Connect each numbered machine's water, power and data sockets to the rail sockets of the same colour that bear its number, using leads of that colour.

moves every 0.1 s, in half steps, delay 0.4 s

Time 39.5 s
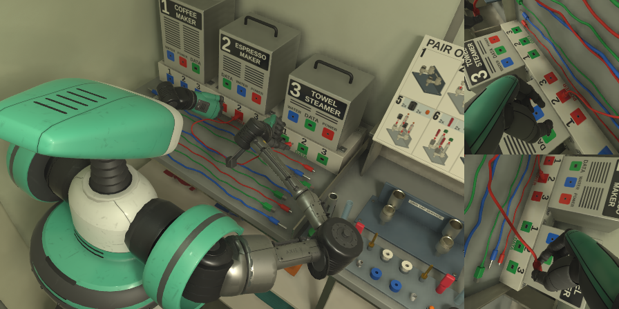C545 R545702461578561511476513596002t516535625i516560626m507545563r490543556l478542551e556682362 L490707509514550585408475530013t515473624i515434625m506457574r490460566l478460559e392715456

L490490498501490502500
hold
L500500500500500500500
hold
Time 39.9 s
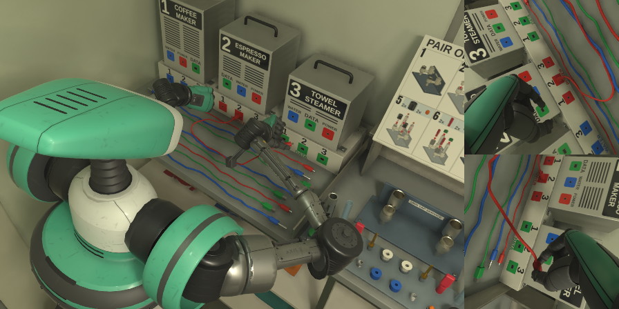C545 R545702461578561511476513596002t516535625i516560626m507545563r490543556l478542551e556682362 L481701507495551586404475510013t515473624i515434625m506457574r490460566l478460559e394714457

hold
B501501500
B504509500
B508523500
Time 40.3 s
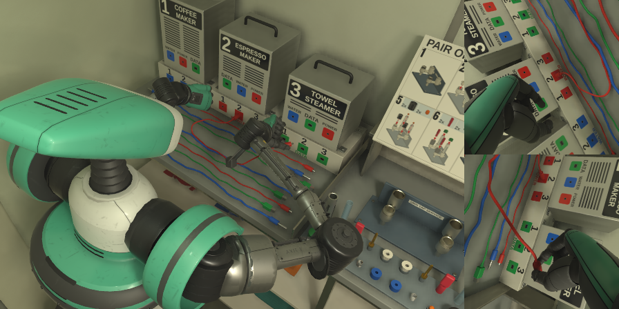C545 R545702461578561511476513596002t516535625i516560626m507545563r490543556l478542551e556682362 L480699507491551585404474506013t515473624i515434625m506457574r490460566l478460559e395714457

B513536500
B514539500
B511531500
B505515500
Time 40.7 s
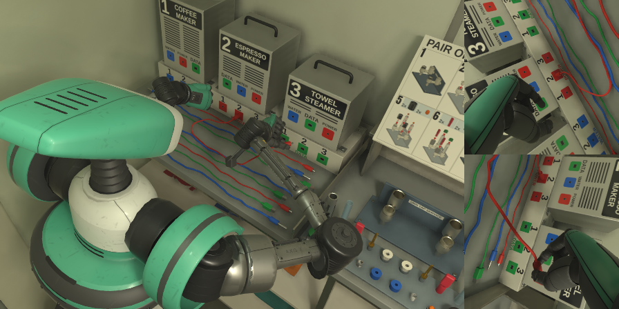C545 R545702462578561512476512596002t516535625i516560626m507545563r490543556l478542551e556682363 L480699508491551586404474506013t515473624i515434625m506457574r490460566l478460559e394714458

hold
hold
hold
hold
